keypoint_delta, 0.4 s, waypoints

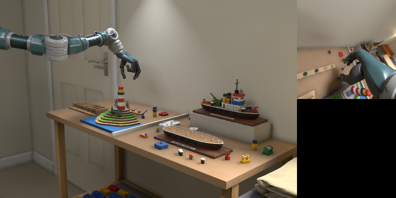R -96 278 1812, -3 100 2, 100 3 -4, 36, tips 15 21 124, 24 72 125, 6 72 126, -10 40 66, -21 39 60. Base. Camera 1279, 0 21 98, 100 0 0

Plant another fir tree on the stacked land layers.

R477612577502503502511499501t500500500i500500500m500500500r500500500l500500500 B500500500
